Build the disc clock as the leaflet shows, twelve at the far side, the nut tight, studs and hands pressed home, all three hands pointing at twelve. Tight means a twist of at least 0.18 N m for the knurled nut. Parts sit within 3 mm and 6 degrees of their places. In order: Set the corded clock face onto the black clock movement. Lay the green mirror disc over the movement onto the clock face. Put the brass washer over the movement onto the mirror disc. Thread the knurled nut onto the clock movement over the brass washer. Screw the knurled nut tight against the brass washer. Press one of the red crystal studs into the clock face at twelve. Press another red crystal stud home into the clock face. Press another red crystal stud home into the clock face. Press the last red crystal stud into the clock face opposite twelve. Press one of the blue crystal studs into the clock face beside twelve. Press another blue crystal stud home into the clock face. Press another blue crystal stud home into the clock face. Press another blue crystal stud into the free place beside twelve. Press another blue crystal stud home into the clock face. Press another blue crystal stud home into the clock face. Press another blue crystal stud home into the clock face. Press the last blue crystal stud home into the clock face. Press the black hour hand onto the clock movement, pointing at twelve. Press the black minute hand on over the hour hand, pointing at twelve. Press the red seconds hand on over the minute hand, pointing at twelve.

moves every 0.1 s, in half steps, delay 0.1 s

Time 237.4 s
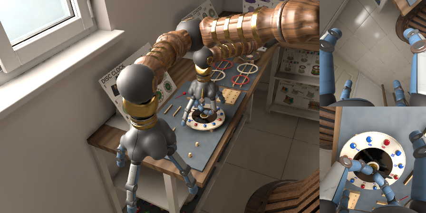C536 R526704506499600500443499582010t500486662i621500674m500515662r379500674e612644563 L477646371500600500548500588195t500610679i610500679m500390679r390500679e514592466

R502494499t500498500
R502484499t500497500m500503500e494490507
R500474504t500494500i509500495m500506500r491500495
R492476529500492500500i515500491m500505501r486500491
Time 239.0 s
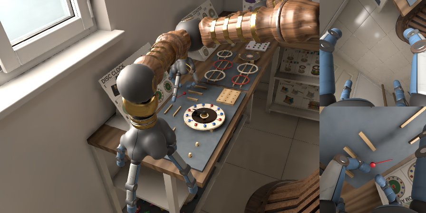C536 R507706564501600499409501542024t500478663i643500660m500522663r354500658e609622583 L477646371500600500548500588195t500610679i610500679m500390679r390500679e514592466

hold
hold
hold
hold
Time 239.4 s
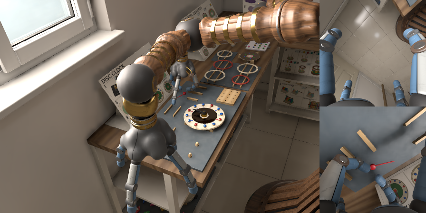C536 R507709564500600500409500542024t500478663i646500657m500522663r354500658e609624582 L477646371500600500548500588195t500610679i610500679m500390679r390500679e514592466

hold
R500498496
hold
hold
hold
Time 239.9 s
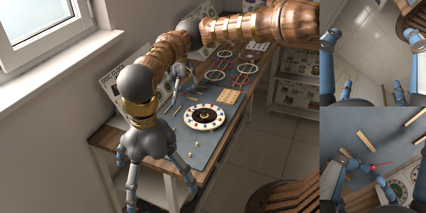C536 R507709564500600500409500542024t500478663i646500657m500522663r354500658e609624582 L477646371500600500548500588195t500610679i610500679m500390679r390500679e514592466

R504512500500498500500
R504526500
R503524501500498500500
R502514499
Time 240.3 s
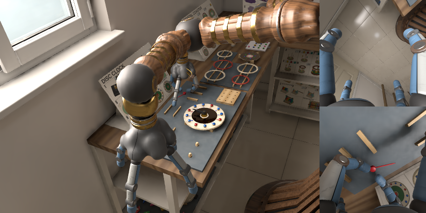C536 R507712564500600500409500541024t500478663i646500657m500522663r354500658e609625581 L477646371500600500548500588195t500610679i610500679m500390679r390500679e514592466

R502506499
hold
hold
Rt500505500m500495500
hold
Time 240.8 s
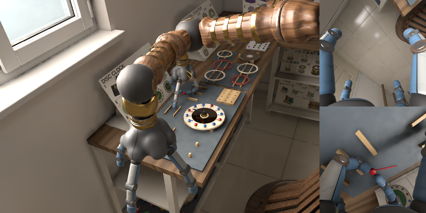C536 R507714564500600500409500541024t500478663i646500657m500522663r354500658e609626581 L477646371500600500548500588195t500610679i610500679m500390679r390500679e514592466

Rt500505500m500495500
Rt500505500m500495500
Rt500505500m500495500
Rt500501500m500499500
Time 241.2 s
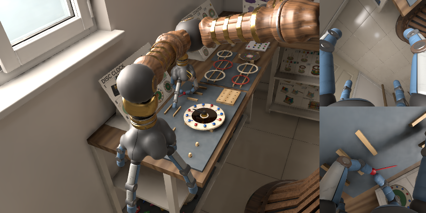C536 R507714564500600500409500541012t500485663i646500657m500516663r354500658e609626581 L477646371500600500548500588195t500610679i610500679m500390679r390500679e514592466

Rt500502498i498500502m500496497r501500501
Rt500503496i493500506m500494495r505500505
Ri493500506r508500507
Rt500504498i492500506r508500507
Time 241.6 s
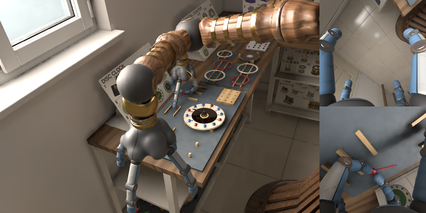C536 R507714564500600500409500541010t500485663i644500659m500515663r355500659e609626581 L477646371500600500548500588195t500610679i610500679m500390679r390500679e514592466

Ri492500506r508500506
Ri492500506
Ri492500505r505500503
R502492499i492500505r506500504
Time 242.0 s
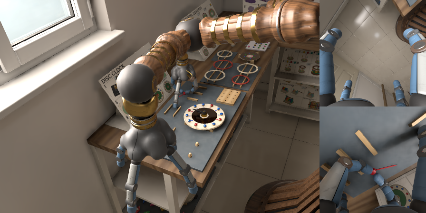C536 R507714564500600500409500541010t500486663i633500668m500515663r366500667e609626581 L477646371500600500548500588195t500610679i610500679m500390679r390500679e514592466

R502478499i492500505r507500504
R505462491500510500500i492500505r506500504e497488508
R510446477500524500500e500492506
R516442448500542500500r504500502e505508496
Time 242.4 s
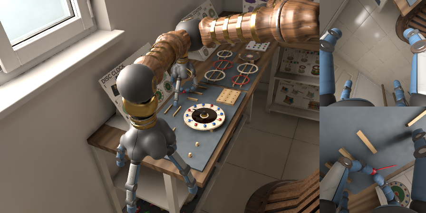C536 R507710564500600500410500543010t500486663i625500673m500515663r373500672e609624582 L477646371500600500548500588195t500610679i610500679m500390679r390500679e514592466

R527446416500560500500e508526482
R535460393500568500500e509542468
R538482381500568500500t500504497r503500501e505556455
R539498377500566500500e503564443
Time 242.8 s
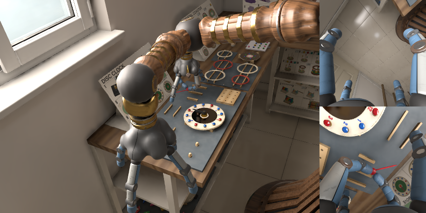C536 R512699548499600500435499576010t500486663i622500675m500515663r377500674e613629579 L477646371500600500548500588195t500610679i610500679m500390679r390500679e514592466

R540502374500566500500e501564433
R539500378499564498500e499560429
R538500386497560499500e499556429
R531500406500548500500
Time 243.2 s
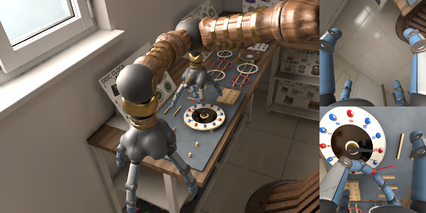C536 R521699521499600501479499598010t500486663i622500675m500515663r380500675e615644566 L477646371500600500548500588195t500610679i610500679m500390679r390500679e514592466

R521500435500534500500e496524463
R513500462500520500500e493504488
hold
hold
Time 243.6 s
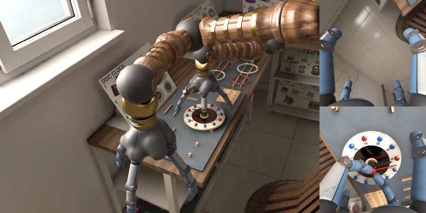C536 R526699506499600501507499600010t500486663i622500675m500515663r380500675e615650557 L477646371500600500548500588195t500610679i610500679m500390679r390500679e514592466

hold
hold
R504498499
R504500499
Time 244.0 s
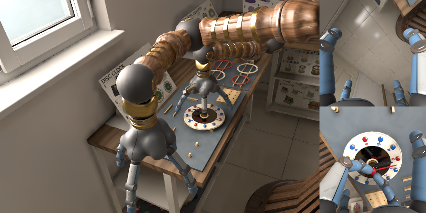C536 R526699506499600501507499600010t500486663i622500675m500515663r380500675e615650557 L477646371500600500548500588195t500610679i610500679m500390679r390500679e514592466

R502506499500498500500
R500510500
R502510499
R503508501
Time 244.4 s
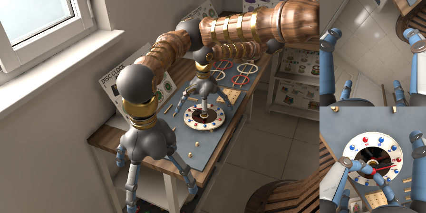C536 R526700506499600501507499600010t500486663i622500675m500515663r380500675e615650557 L477646371500600500548500588195t500610679i610500679m500390679r390500679e514592466

R503504501
hold
hold
hold
R501500502
